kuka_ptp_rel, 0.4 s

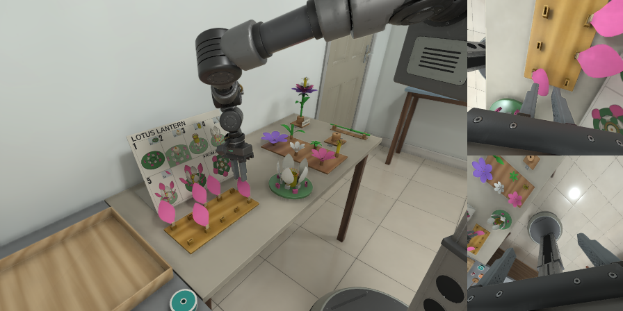R joints 138 28 -94 133 -71 43 -147, 341 -157 613, 0 0 -100, -20 -98 0, 110. L joints 60 50 -100 78 -61 -3 52, 416 423 96, -18 -8 -98, 88 43 -20, 24. Torso joints 928. Base. Camera -318 726 623, 82 -31 -49, -35 -94 0

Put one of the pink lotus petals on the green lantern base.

L: GRIP(0.0)
